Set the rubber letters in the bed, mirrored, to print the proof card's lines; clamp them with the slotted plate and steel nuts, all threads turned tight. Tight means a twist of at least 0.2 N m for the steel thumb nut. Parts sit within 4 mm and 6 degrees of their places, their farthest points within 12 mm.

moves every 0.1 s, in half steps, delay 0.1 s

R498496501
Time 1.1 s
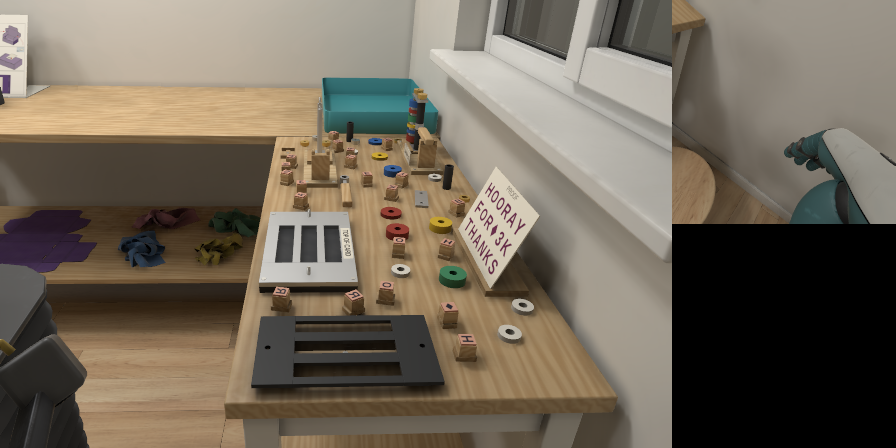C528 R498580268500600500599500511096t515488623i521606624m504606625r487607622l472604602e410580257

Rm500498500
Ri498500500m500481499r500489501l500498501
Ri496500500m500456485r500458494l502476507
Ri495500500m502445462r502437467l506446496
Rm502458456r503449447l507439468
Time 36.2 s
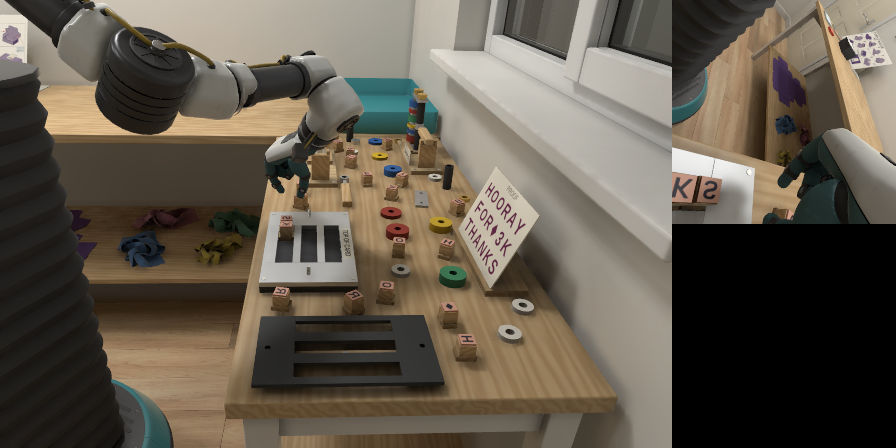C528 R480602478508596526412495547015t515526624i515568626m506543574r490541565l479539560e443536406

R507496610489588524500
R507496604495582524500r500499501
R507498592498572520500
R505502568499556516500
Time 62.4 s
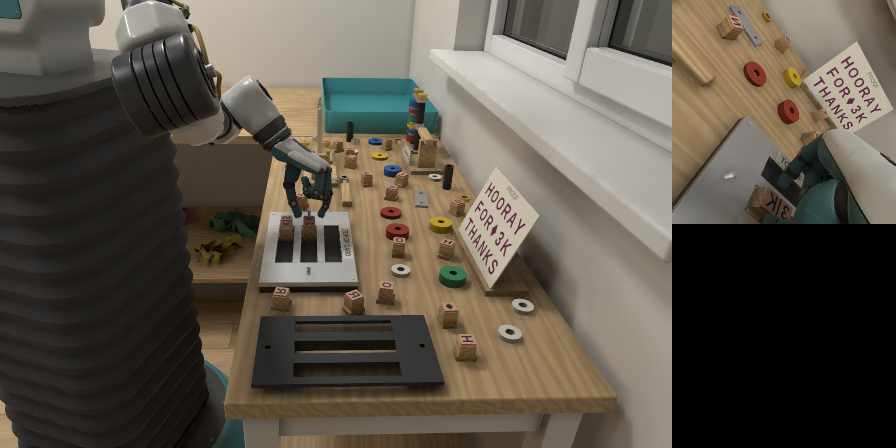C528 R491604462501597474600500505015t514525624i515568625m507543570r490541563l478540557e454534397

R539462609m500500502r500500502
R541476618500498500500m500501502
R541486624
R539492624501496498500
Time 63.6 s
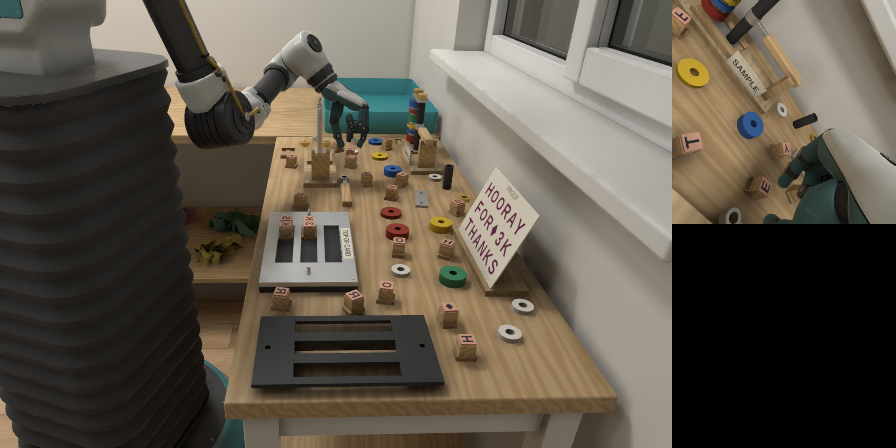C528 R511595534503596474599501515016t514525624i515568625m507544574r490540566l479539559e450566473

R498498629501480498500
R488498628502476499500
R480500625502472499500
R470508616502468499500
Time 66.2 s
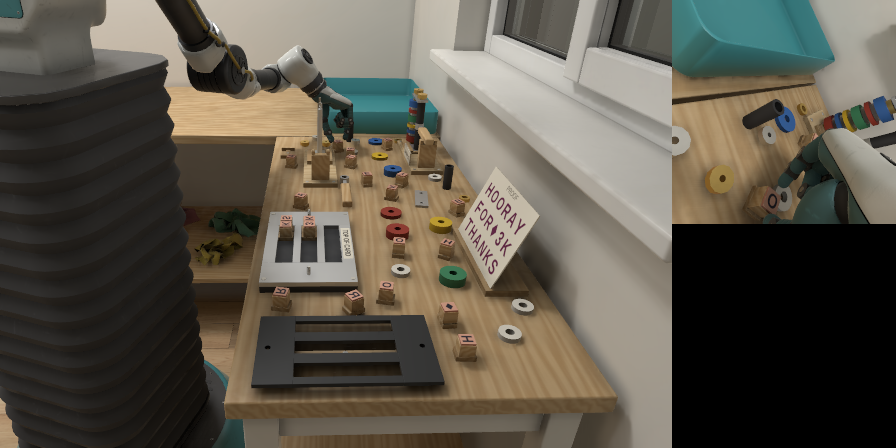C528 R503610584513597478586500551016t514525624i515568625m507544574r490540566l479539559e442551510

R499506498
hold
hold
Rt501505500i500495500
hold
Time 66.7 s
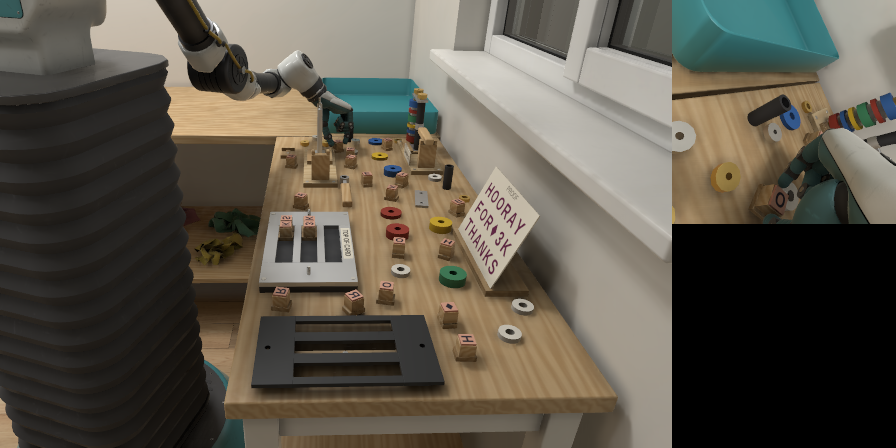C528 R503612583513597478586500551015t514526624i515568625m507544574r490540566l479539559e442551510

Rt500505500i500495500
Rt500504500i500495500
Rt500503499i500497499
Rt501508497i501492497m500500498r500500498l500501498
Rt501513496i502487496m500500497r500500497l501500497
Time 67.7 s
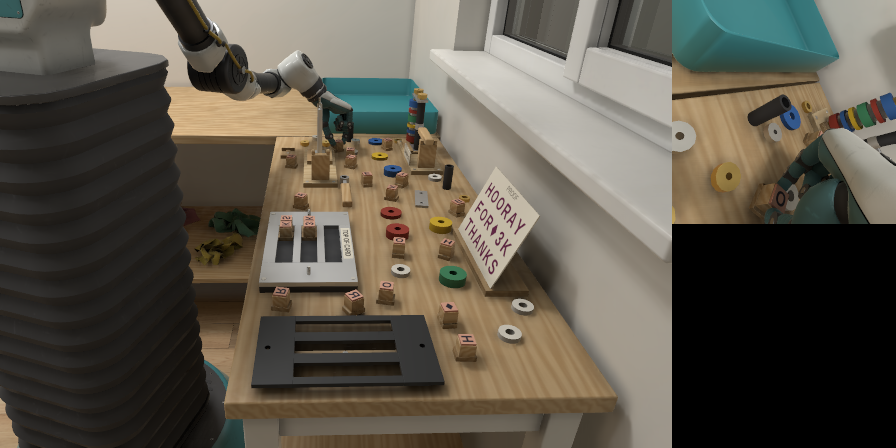C528 R503612583513597478586500551007t515531624i515563625m507544570r490540562l479540555e442551510

R500456494
R515440471502504501500m500500497r500501497l500501498
R532434441505508504500
R547450410509512505500m500500497r500501498
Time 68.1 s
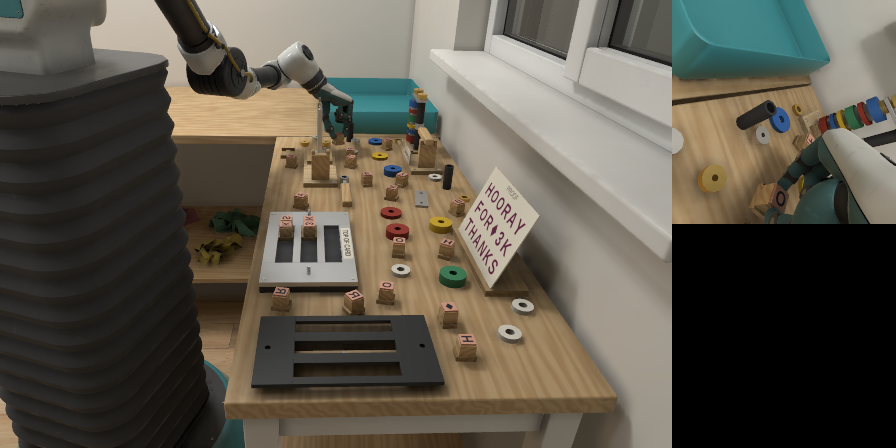C528 R504605582513597478586500550007t515531624i515563625m507544566r490540559l479540553e442553507

R551472388509512505500r500501498l500501499
R545488376509514505500
R535490375511516505500m499501499r500501499l500501499
R521492373513516506500
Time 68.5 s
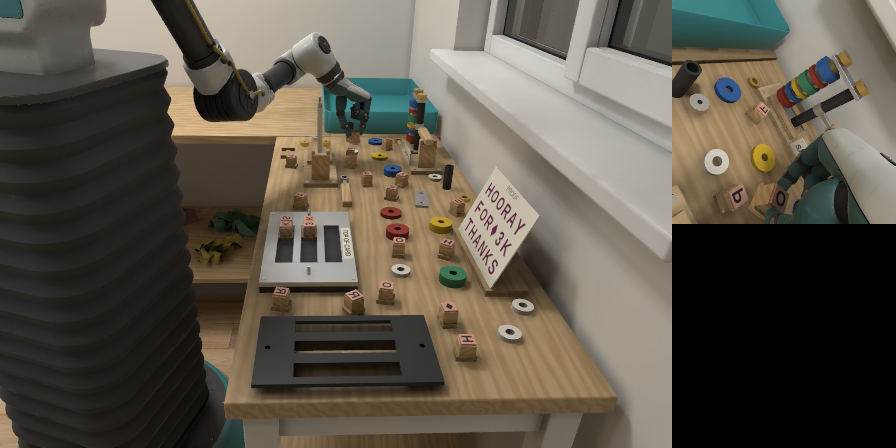C528 R515599561508598484590500543007t515531624i515563625m507544564r490542556l478541551e450561488

R511492370511516505500
R497494368512516503500
R488494371512516503500
R478496377512514503500
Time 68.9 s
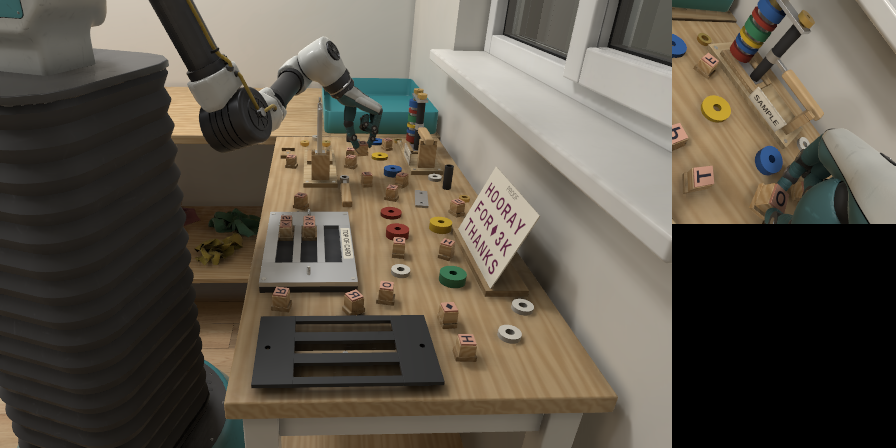C528 R518598535503600492595499532008t515531624i515563625m506545563r490542556l478542551e459563458

R473494392510512503500
R473496421507510504500
R480496448503506503500
R488498476
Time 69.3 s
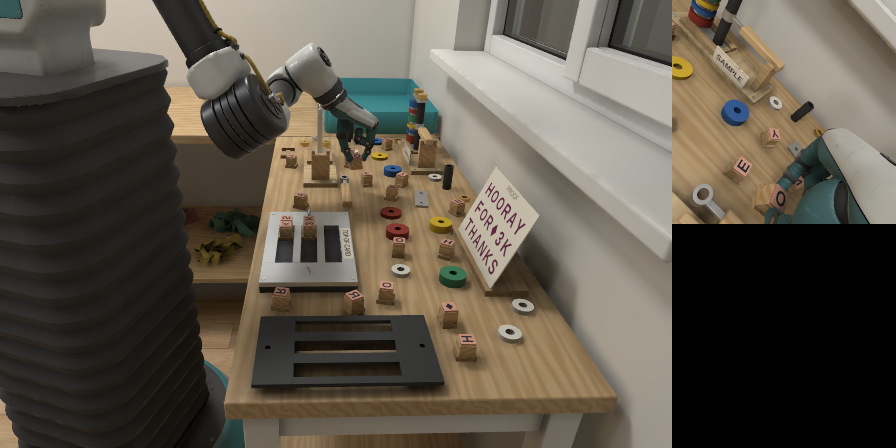C528 R513598513501600499597499524008t515531624i515563625m506545563r490542556l478542551e469551428

hold
hold
hold
hold
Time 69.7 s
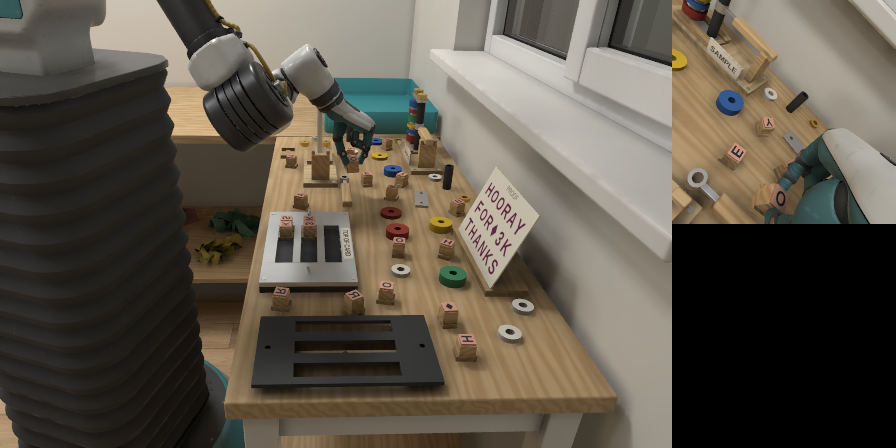C528 R512598509500600500597500523008t515531624i515563625m506545563r490542556l478542551e471547424

hold
hold
R499498504
R498498506
hold
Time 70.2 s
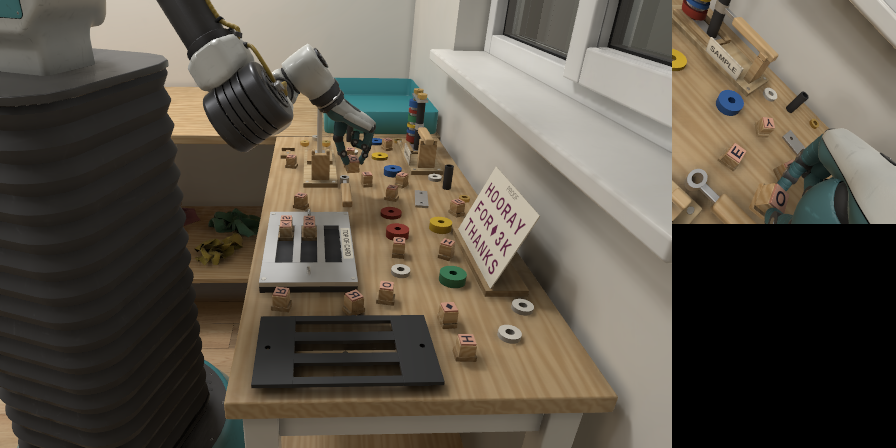C528 R512598509500600500597500523008t515531624i515563625m506545563r490542556l478542551e471548424

hold
hold
B496500498
B486499491
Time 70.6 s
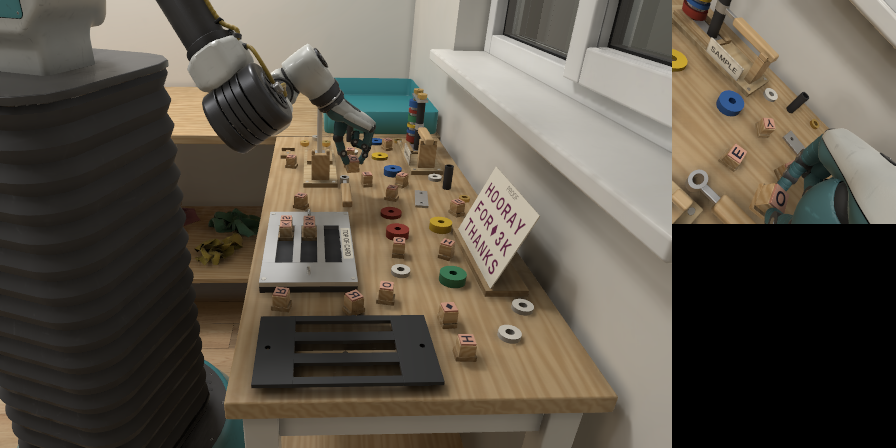C528 R512598510500600500597500523008t515531624i515563625m506545563r490542556l478542551e470548425

B471499482
B457499474
R495494488502500499500 B445500467
B440500464
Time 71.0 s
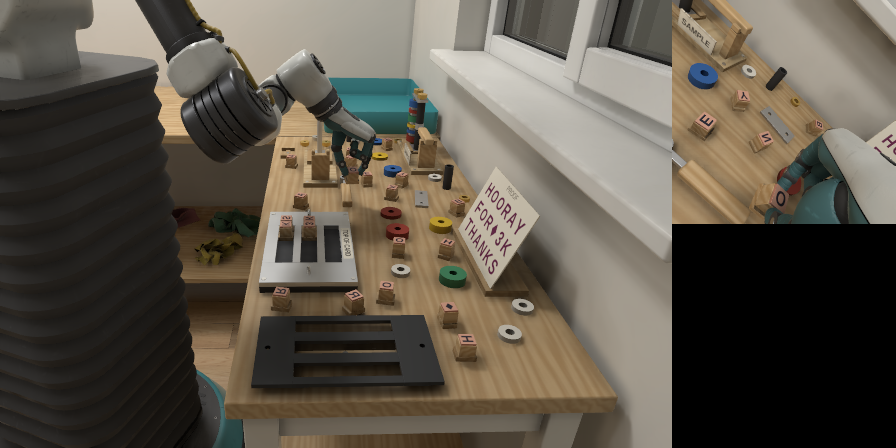C528 R510598490500600499599500517008t515531624i515563625m506545563r490542556l478542551e466547410

B440500464
R498496506 B447500467
B456500472
B469499480
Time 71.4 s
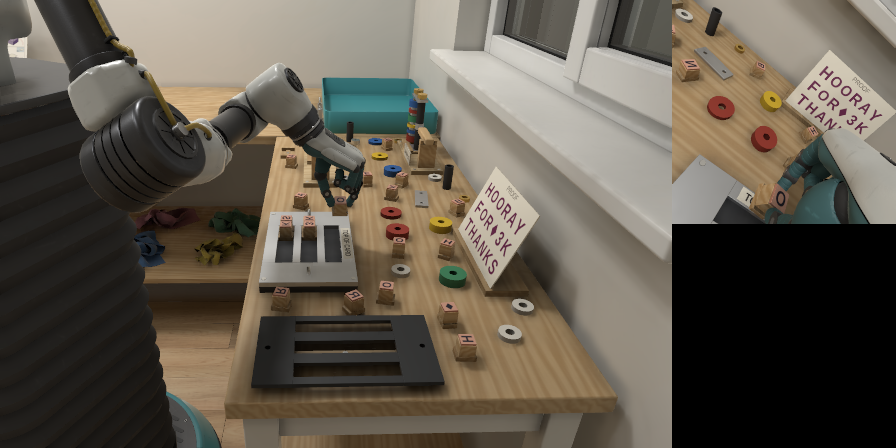C528 R504597452501600501600499507008t515531624i515563625m506545563r490542556l478542551e451548379

B484499490
hold
hold
hold
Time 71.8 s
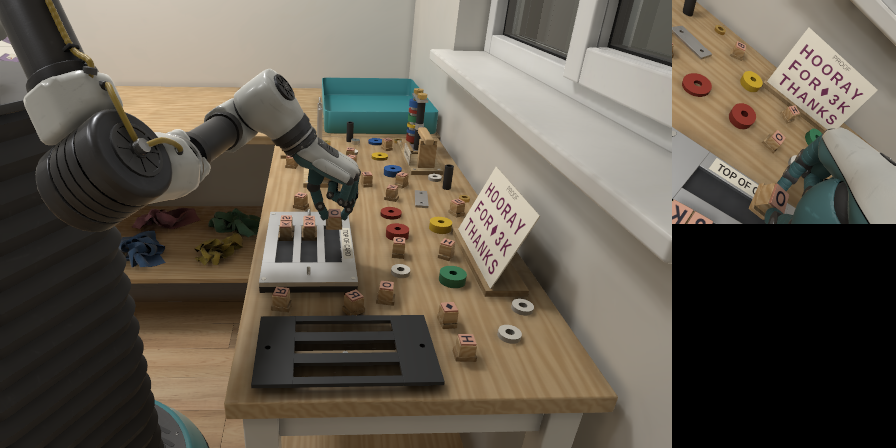C528 R502598444500600500600500504008t515531624i515563625m506545563r490542556l478542551e445549369

hold
hold
hold
hold
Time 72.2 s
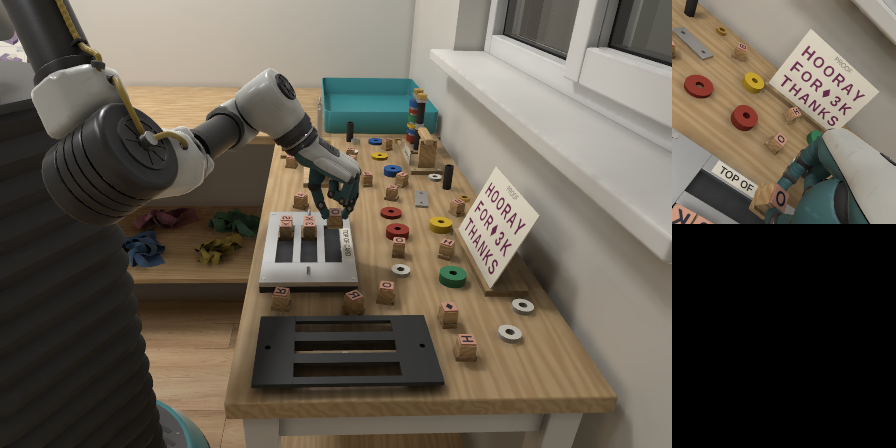C528 R502598444500600500600500504008t515531624i515563625m506545563r490542556l478542551e446548368

hold
hold
R502504509484500506500
R503510511469498514500
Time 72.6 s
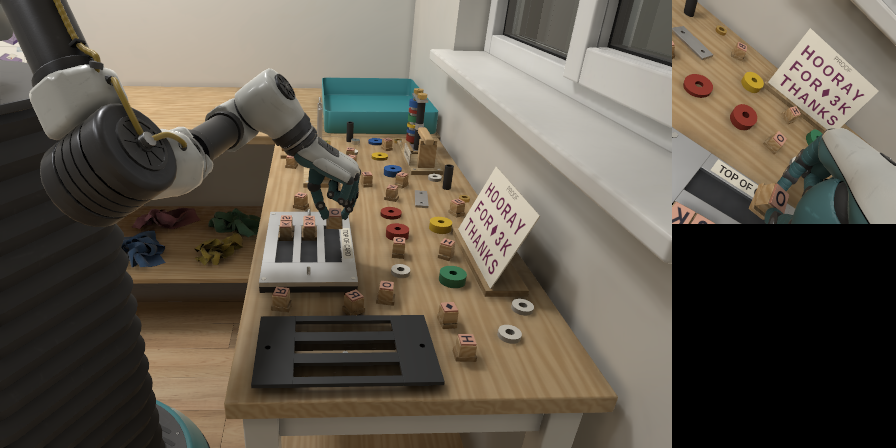C528 R502598444500600499600500504008t515531624i515563625m506545563r490542556l478542551e445548368

R501512517462498516500
R500510515464496515500
R497506510476498510500
R499500504
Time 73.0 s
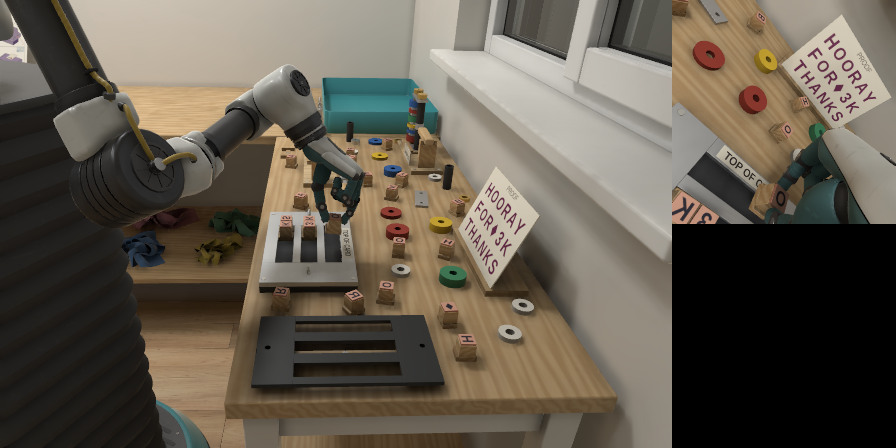C528 R502600446490596475599511505008t515531624i515563625m506545563r490542556l478542551e441559385

hold
hold
hold
hold
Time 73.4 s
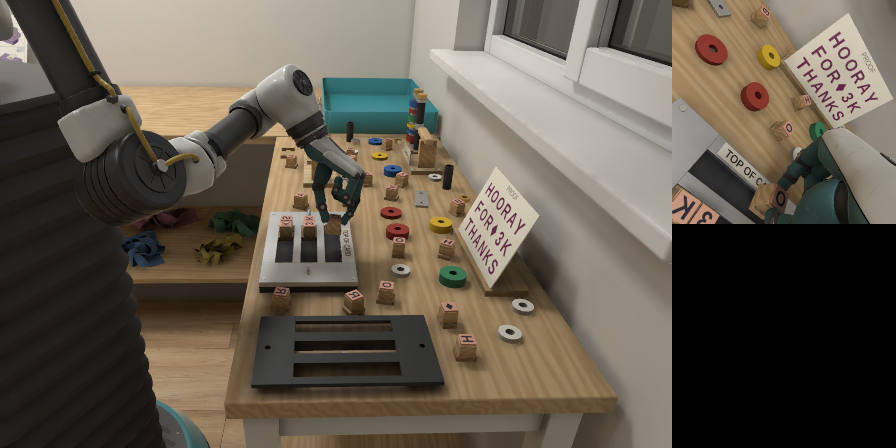C528 R502601445489596473599512504008t515531624i515563625m506545563r490542556l478542551e441560389

R496510501500502500500
R494522498500504500500
R495526496500504500500
R496522499
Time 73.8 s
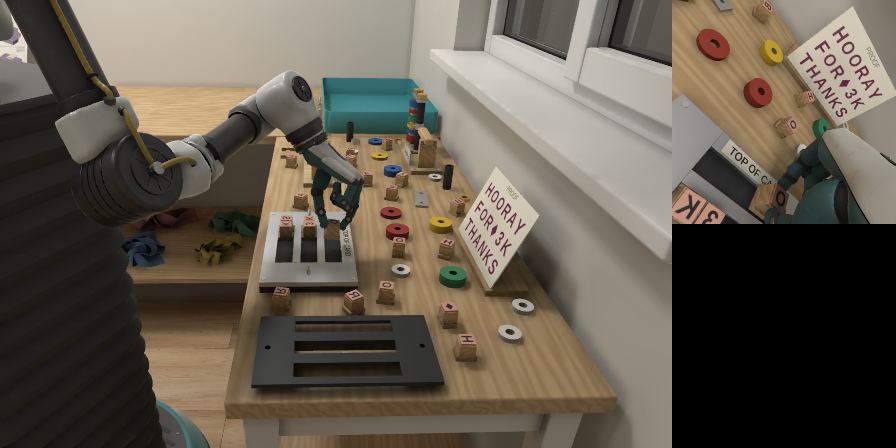C528 R502604445489596473599512503008t515531624i515563625m506545563r490542556l478542551e440561389

R498518499
R499512502
R501504502
R504502501501500498500
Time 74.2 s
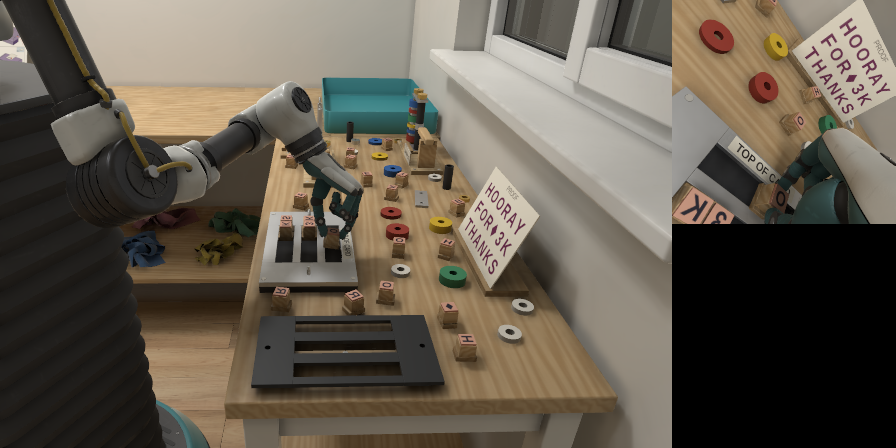C528 R502607445489596474599512502008t515531624i515563625m506545563r490542556l478542551e438562390

R502502501500500492500
R496504501500500485500
R489504501501500482500
R489504501501500484500
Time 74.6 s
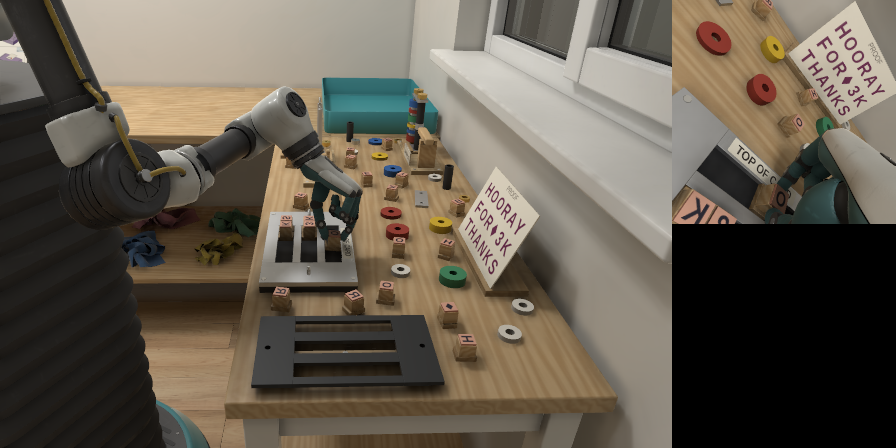C528 R502609445495596474600506502008t515531624i515563625m506545563r490542556l478542551e436563390

R493502502501500490500
hold
hold
hold
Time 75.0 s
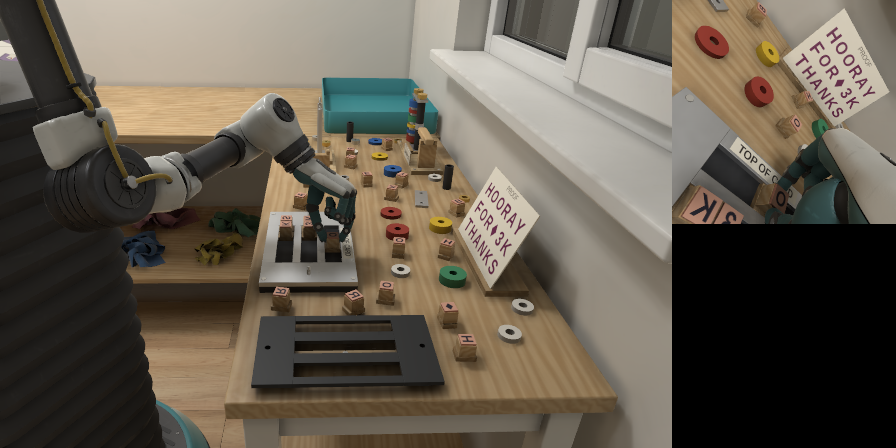C528 R501609445501597474600499502008t515531624i515563625m506545563r490542556l478542551e431564390

R498498501t501506498i501493498
Rt500501500i500500501
Rt500498500i500502500
Rt500497500i500503500
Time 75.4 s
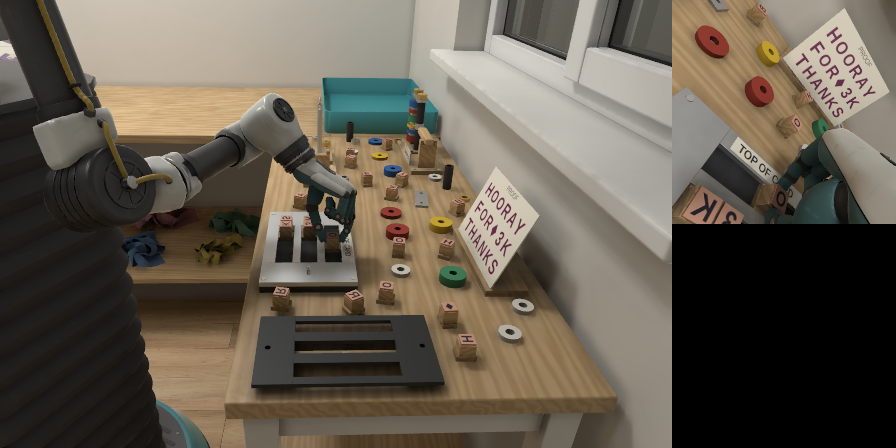C528 R501609445501597474600499502010t515530624i515564626m506545563r490542556l478542551e431564390

hold
hold
Rt500499500i500501500m500499503r500499502l500499502
Ri500501500m500498504r500499504l500499503
R500486500t500499501i500501500m500499507l501497504
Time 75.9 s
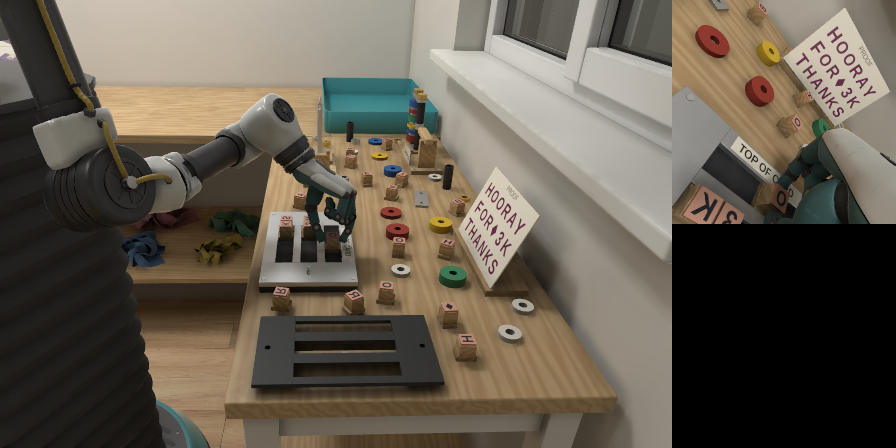C528 R501609445501597474600500502013t515527624i515566625m506545563r490542556l478541551e431564390

R500468500500502500500i500501500r500499506l501499505
R515458484502516501500t501499501
R540462455506540500500m500500502r500499504l500500503
R564476429511562497500m500500502
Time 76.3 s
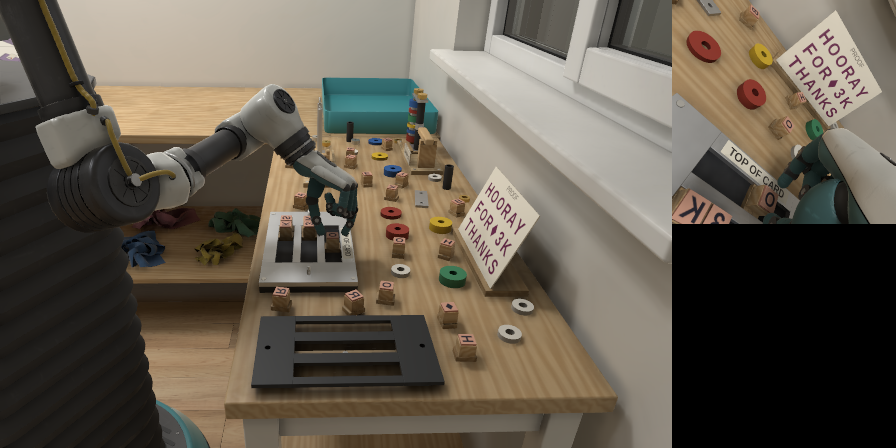C528 R502605444500597475600500498015t515526625i515568625m506543570r490540563l479539557e434563388

R580488411512578495500m500500502r500500502l500500502
R587494402512586493500m500500502
R587494402513588491500m500500502
R585494402511588491500m500500502
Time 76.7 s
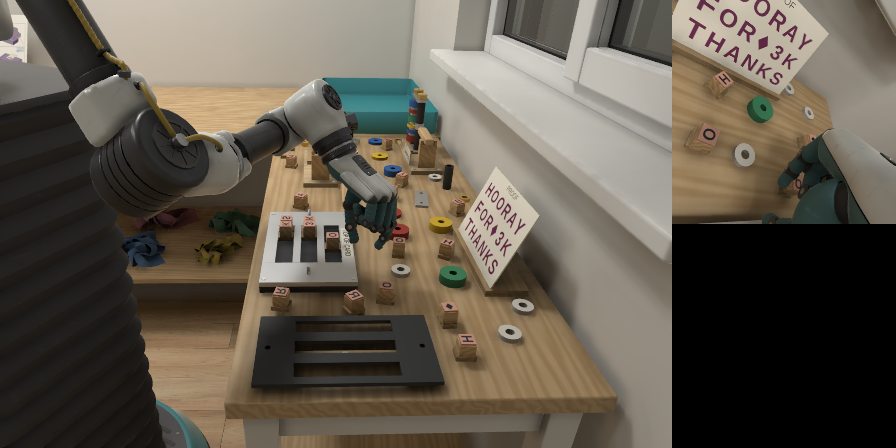C528 R517602427492599486587500450015t515526625i515568625m506543572r490540565l478539559e453550380

R585494402510588488500
R579494408508582488500
R570496418504574487500
R554500437503558488500
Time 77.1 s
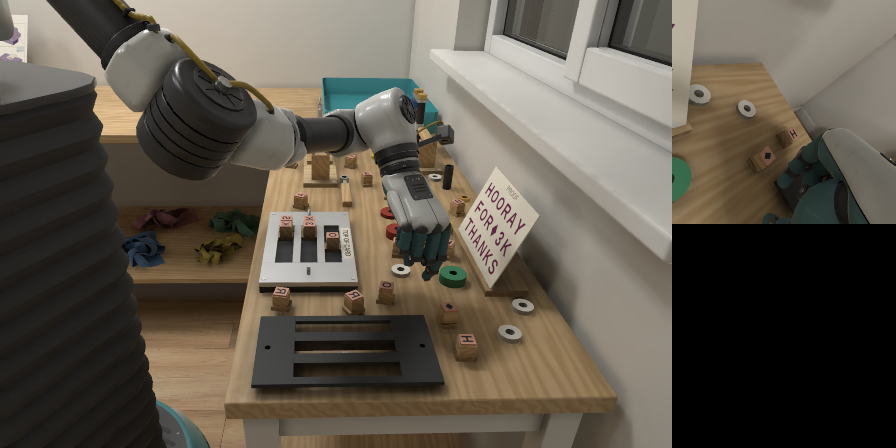C528 R535602408495600498542500409015t515526625i515568625m506543574r490540566l478539559e466538380

R532506461500538492500
R514506481499518496500
R502504494
hold
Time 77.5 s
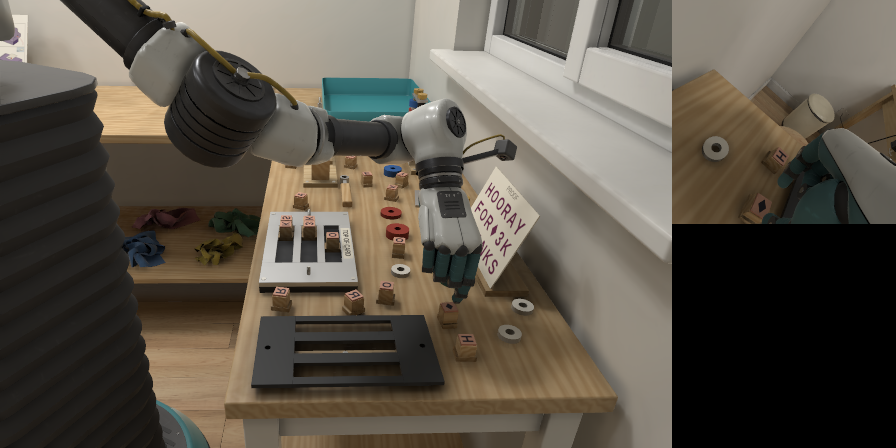C528 R544603398500600500513500401015t515526625i515568625m506543574r490540566l478539559e469538387

hold
hold
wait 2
R496494501
hold
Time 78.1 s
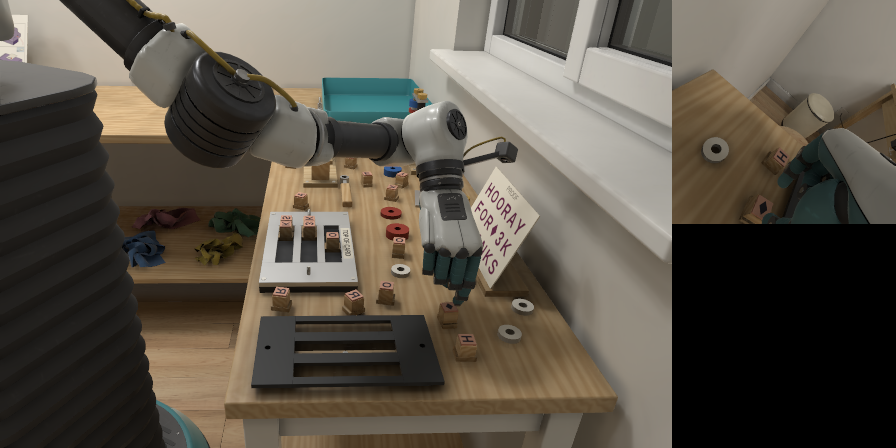C528 R544604398500600500513500401015t515526625i515568625m506543574r490540566l478539559e469539387

hold
hold
R496506501
R495518503
R497530503500498500500
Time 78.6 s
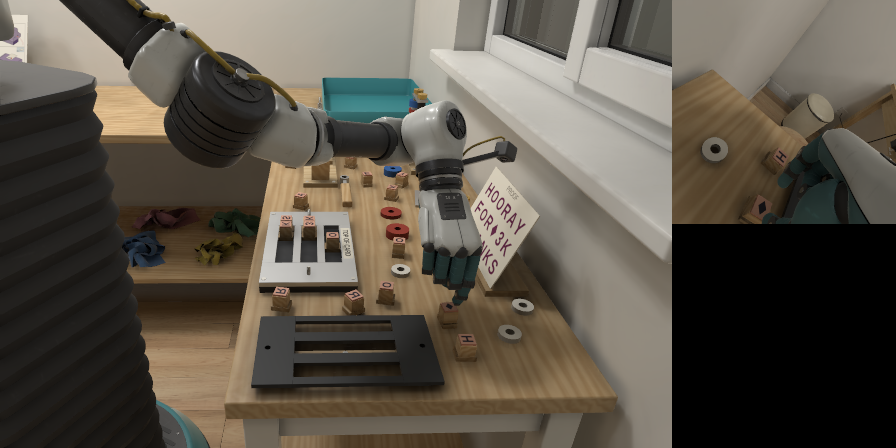C528 R544604398500600500513500401015t515526625i515568625m506543574r490540566l478539559e469539387

R498532501
R498528501
R498518501
hold
